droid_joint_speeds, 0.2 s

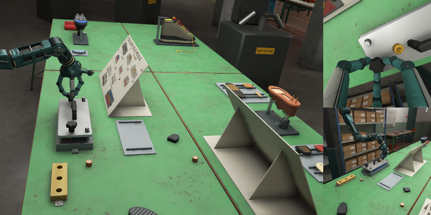R joints 32 23 82 15 -68 157, 514 -235 105, 0 1 -100, -99 16 0, 34, tips 0 -26 152, 21 12 152, -23 13 152. Torso joints 838. Base. Camera -485 -1200 746, 80 40 -44, 49 -86 11

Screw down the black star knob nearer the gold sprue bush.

[-0.05, -0.01, 0.02, -0.28, 0.07, 0.45, 0.76, 0.000, -0.005, 0.002, 0.009, 0.007, -0.003, -0.004, 0.007, 0.001, 0.000, 0.000, 0.000, 0.00]
